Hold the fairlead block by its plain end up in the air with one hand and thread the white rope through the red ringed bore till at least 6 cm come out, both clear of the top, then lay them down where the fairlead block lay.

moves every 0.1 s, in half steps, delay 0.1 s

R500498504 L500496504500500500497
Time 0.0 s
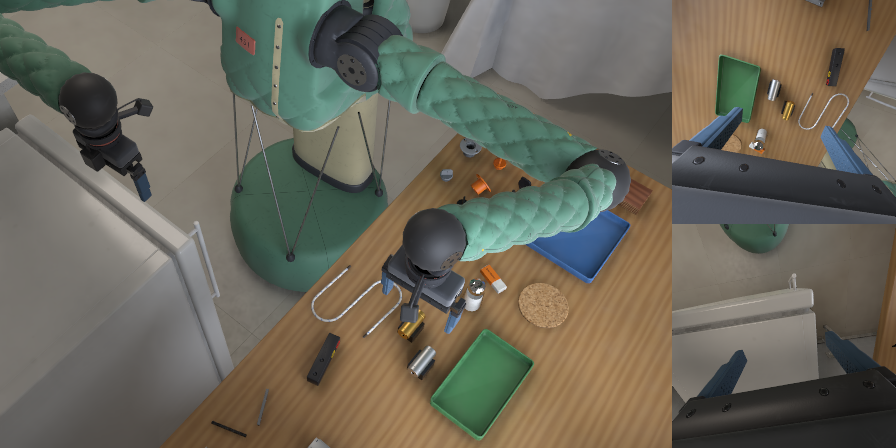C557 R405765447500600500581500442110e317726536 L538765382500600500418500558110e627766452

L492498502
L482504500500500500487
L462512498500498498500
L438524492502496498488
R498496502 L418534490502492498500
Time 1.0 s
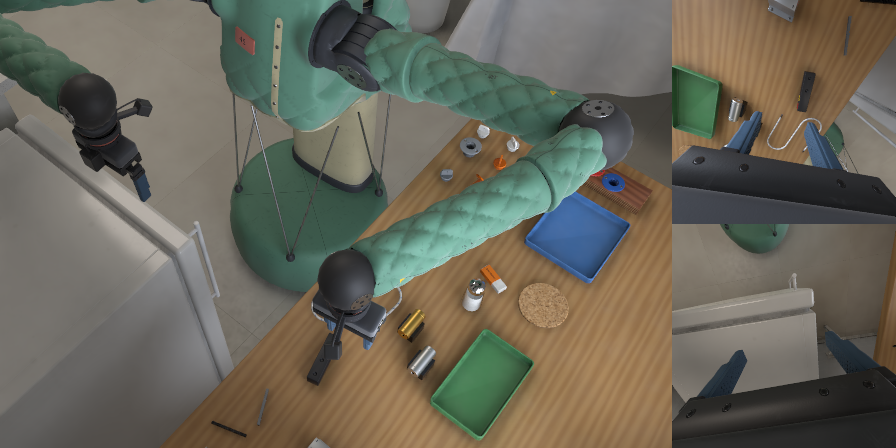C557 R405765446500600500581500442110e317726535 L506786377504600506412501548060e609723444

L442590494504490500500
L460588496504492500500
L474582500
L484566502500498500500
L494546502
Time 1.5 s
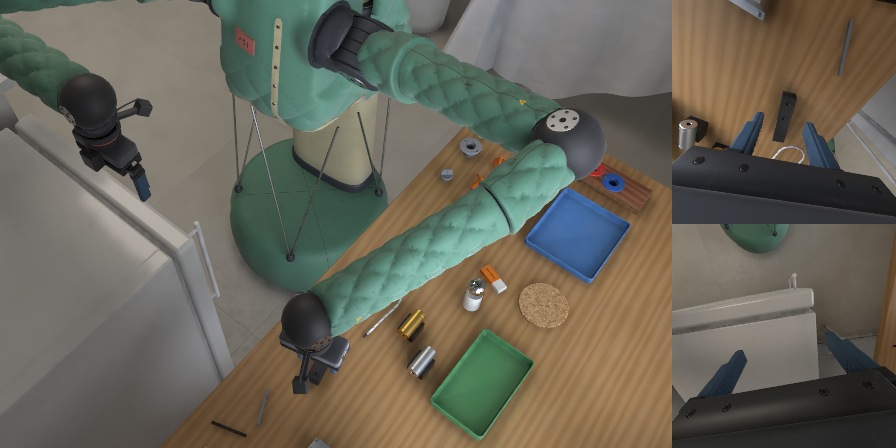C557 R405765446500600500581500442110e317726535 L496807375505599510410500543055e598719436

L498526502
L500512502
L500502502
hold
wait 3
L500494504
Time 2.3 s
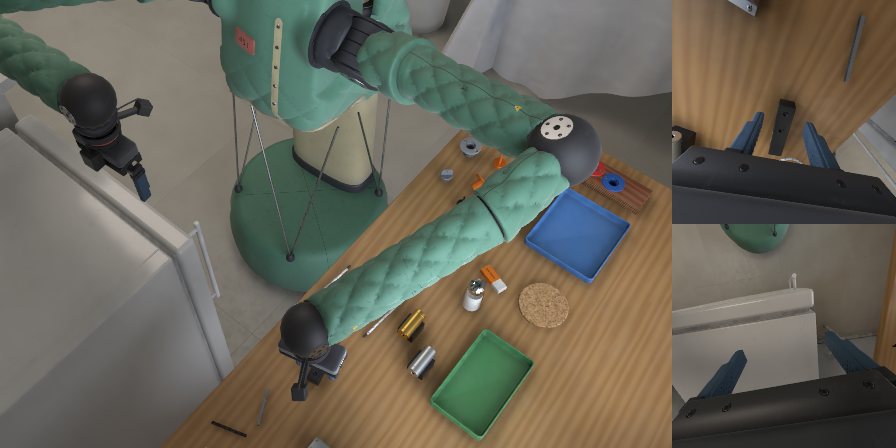C557 R405765446500600500581500442110e317726535 L495813375505599509410500543055e596721434

L500492506
hold
hold
hold
L502504502
L502512502500498500486
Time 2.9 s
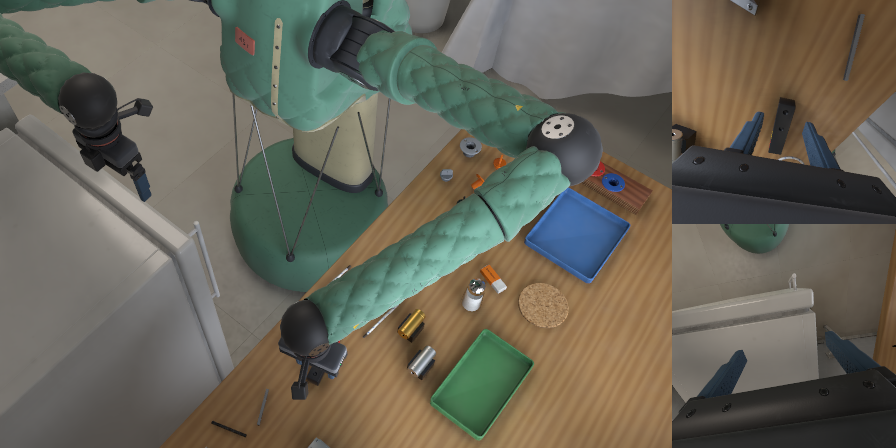C557 R405765446500600500581500442110e317726535 L495813375505599509410500543055e596721434

L500522502
L500526502500498500485
L500522502
L500512502
hold
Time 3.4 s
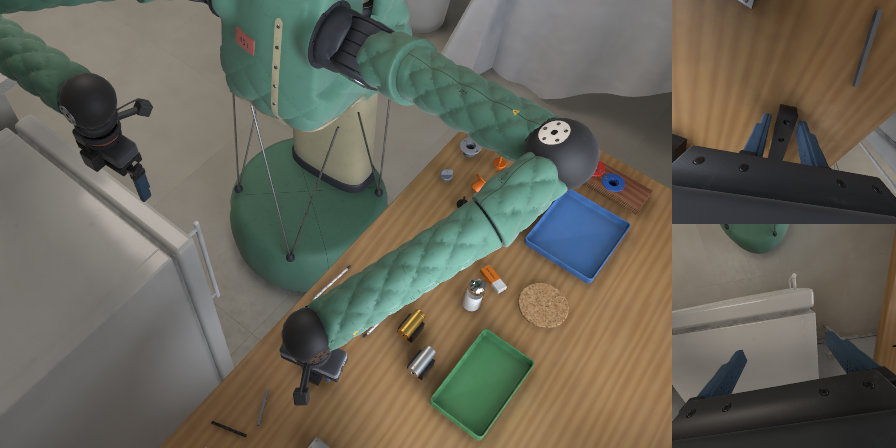C557 R405765446500600500581500442110e317726535 L496819375505599510409500542036e595722433

hold
L500496504500500500464
hold
hold
hold
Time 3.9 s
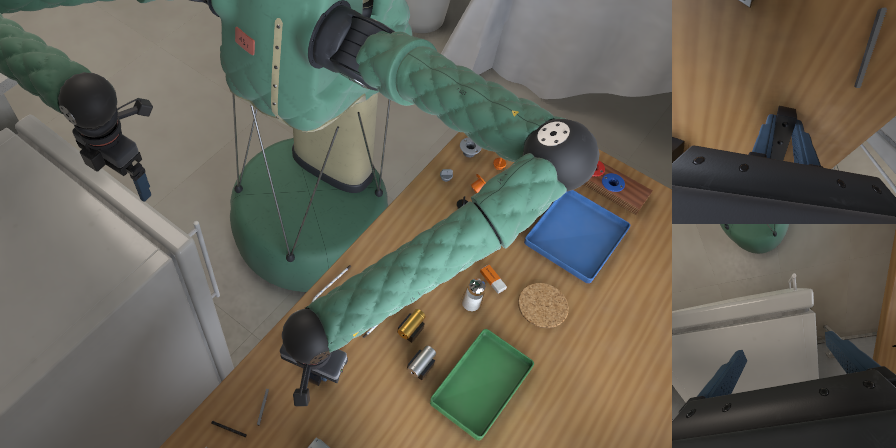C557 R405765446500600500581500442110e317726535 L496820375505599510409500542023e595722433

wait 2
R510500500500500500497 L500484502
R524502496500500500490 L502466504
R544504488 L508436508e510496508
R564506480498498500489 L514410512500496500500
R582512474498496500500 L528390522504480500500
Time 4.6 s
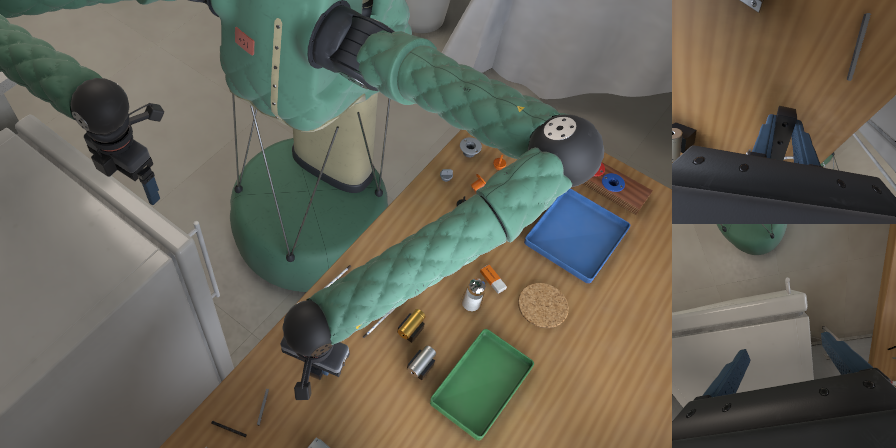C557 R412766444500600500582500442090e320726531 L497811376504599510409500541023e598722435

R590516472500496500490e562504428 L538384532508464498500
R594518470500496500500e568504426 L550382540512450496500
R590518470498496500489e568508430 L556392546514442496500
R586520472e566512434 L554404548514440498500
R580520476500496498490e564514440 L552418546514442500500
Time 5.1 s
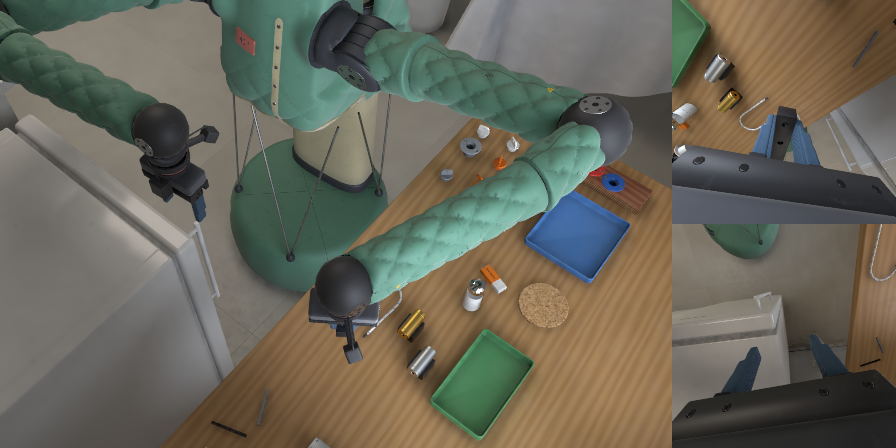C557 R436771435499600500584501445068e335725514 L509782385499598519400499502023e611723446

R572518476500496498500 L548426544514444500500e546558524
R566520478498496500500 L544438540514450502500e542578516
R564520480498496500489 L542442538512452504500
R560520482 L540444538510454504500e528606504
R558522482500498500500 L540444540510454504500e514626492
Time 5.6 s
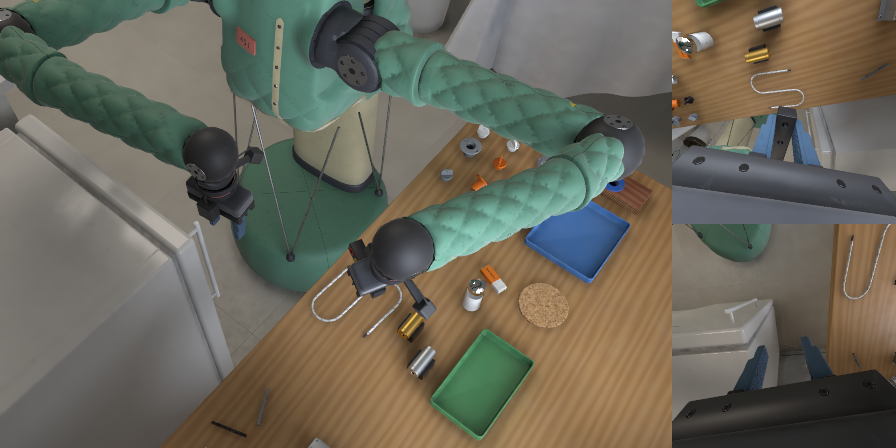C557 R456777428500600500585500448047e350727502 L521764395486595526411499455023e625743454

R558524482500496500490 L538448540510454504500e502626486
R546518486e536518474 L530458532508464504500e498586494
R526510494e522512484 L518472522506478502500e502536502
R514504498e522514484 L510480518504486502500e506508508
R512504498 L508480516502488502500e506502508
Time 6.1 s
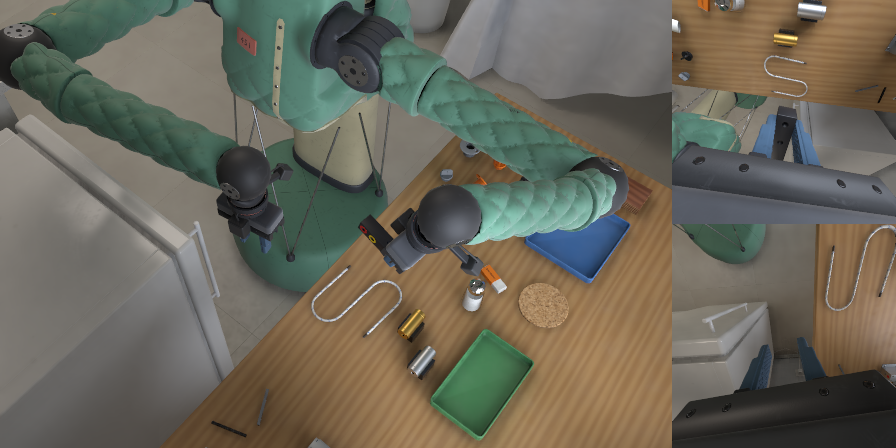C557 R467783424500600500586500449037e361729494 L529754402474593526429500429023e627770452

R516506498498498500500 L512480514502488502500e510504510
R516506498 L512480512502488502500e506506508
R516506498 L512482514502488502500e504506506
R514504498 L510478514502488502500e508504508
R512506498 L510484514502488502500e506508508
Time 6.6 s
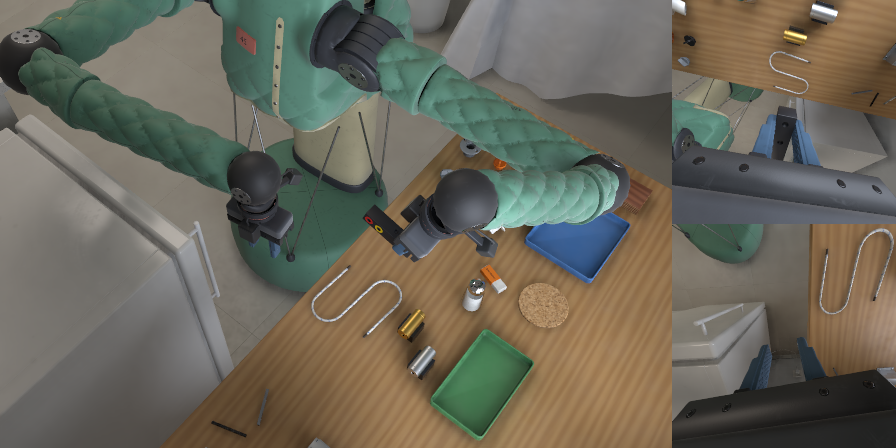C557 R472785423500600500587500450037e365730491 L533750405469592524438500421023e629772455

R512506496500498500500 L508482514502488502500e502508504
R514504496 L510478514500490502500e506502508
R522514496500498500489 L514474520502484502500e510508512
R546532488 L522450536504470506500e512512516
R564552480500498500485 L528428546504464508500e512506518
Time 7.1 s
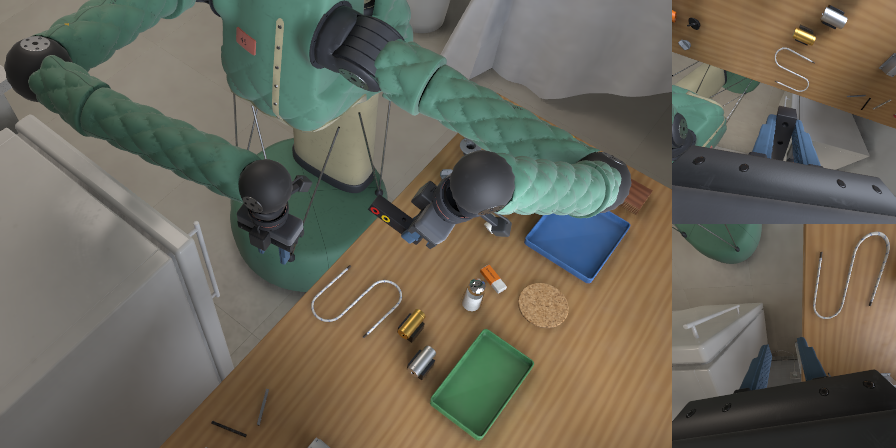C557 R476789421500600500587500451029e368732489 L536745409464591521449500414023e631774457

R570568480500496500500 L520426544502468508500
R560574482 L506438534502478506500
R542578486498498498500 L494460522502486502500
R528572490498498498500 L490474512
R516562496 L494486508500498500500
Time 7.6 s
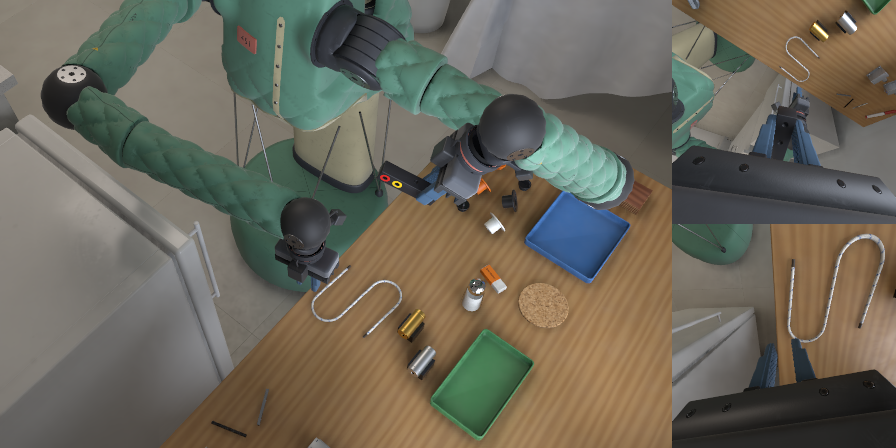C557 R491808415500600500589500453022e382742481 L539730417456589514470500405023e632773459

R510546500
R504530502
R502516504
R500504504
hold
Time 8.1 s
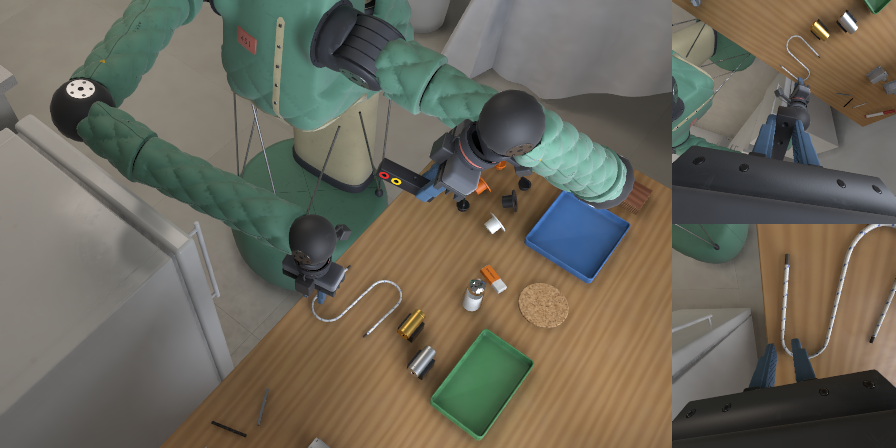C557 R494818415500600500589500454022e385748479 L539729417456589514470500405023e632772458

L500496504
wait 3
L498496504
R500494504
L498496504
hold
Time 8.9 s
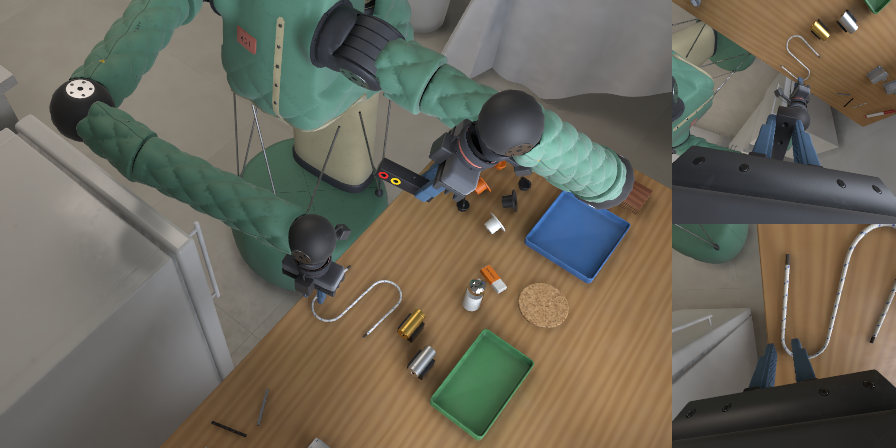C557 R494818415500600500589500454022e385748479 L538729417456589514470500405023e632772458

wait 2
R498500502
R498504500500498500497
R498506500
R498506502
R498506502500498500500
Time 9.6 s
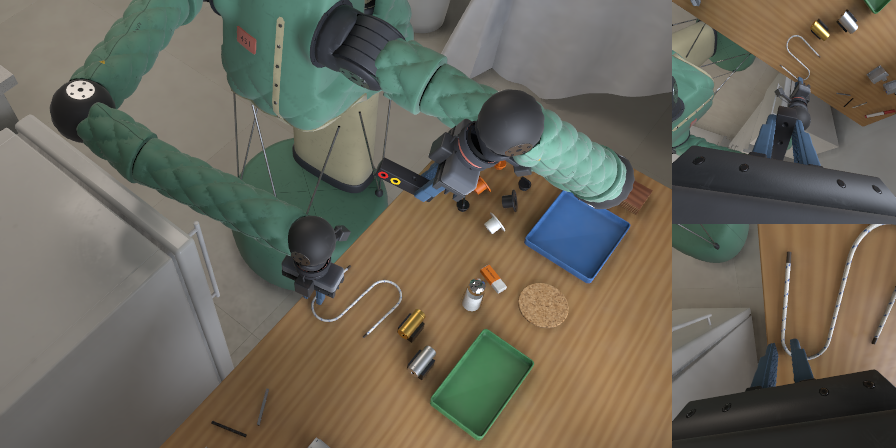C557 R493819415500600500589500455019e385749479 L538729418456589514470500405023e632772458

R498504502
R500504502
R500504502
R500504502
R498504502
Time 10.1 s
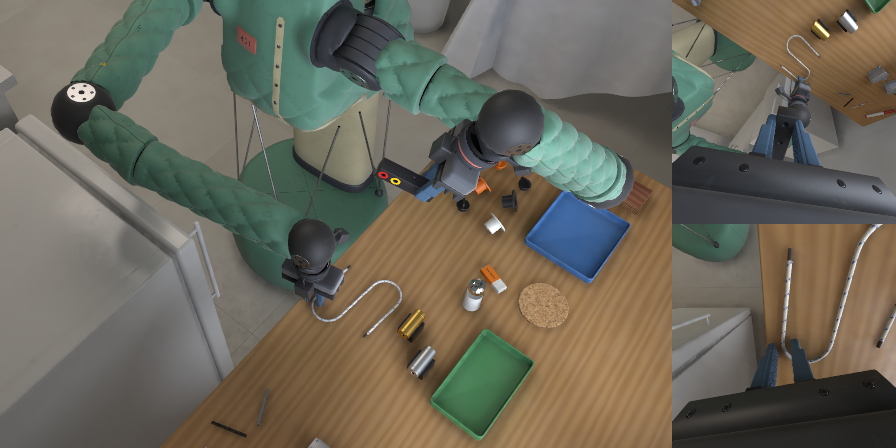C557 R493822414500600500590500455019e385750479 L538729418456589514470500405023e632772458

R498504502
R500506502
R500496502
hold
hold
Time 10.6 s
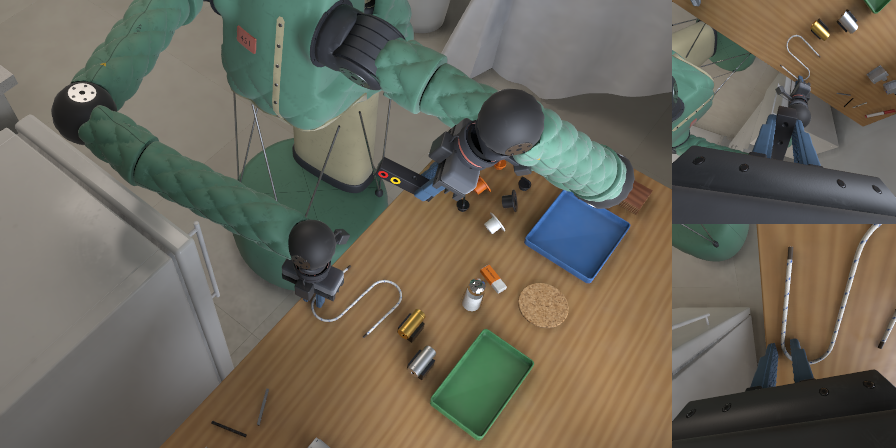C557 R493822414500600500590500455019e385750479 L538729417456589514470500405023e632772458

hold
hold
hold
R498496504500500500481
hold
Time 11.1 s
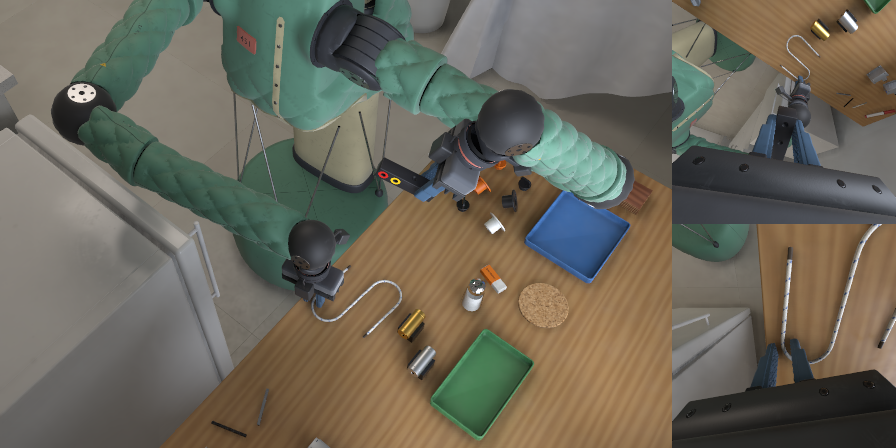C557 R493822414500600500590500455019e385750479 L538729418456589514470500405023e632772458

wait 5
R500498502
hold
hold
R500484502
R500466502500502500500
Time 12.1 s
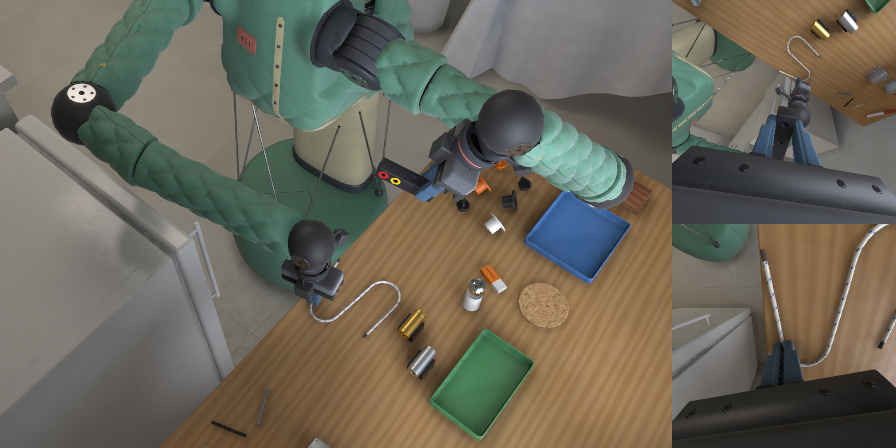C557 R493822414500600500590500455003e385750479 L538729418456589514470500405023e632772458

R500436504502512502500 L500496504
R500414508506526502500
R502400512510542504500
R502400516514558504500
R504406518516564502500
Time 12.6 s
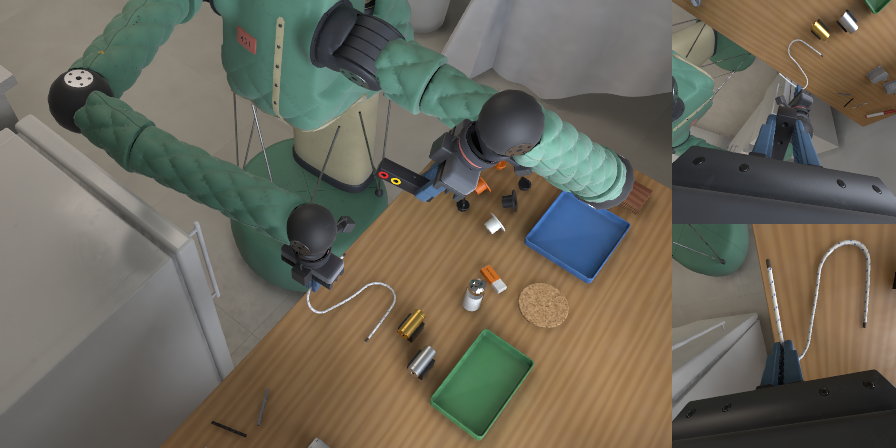C557 R494802416499600506576505435003e387738480 L538729418456589514470500405023e632772458

R506412520518566500500
R506422520518566498500
R508424522518566496500e508470506
R510428522516564494500e500474508
R514428524514566492500
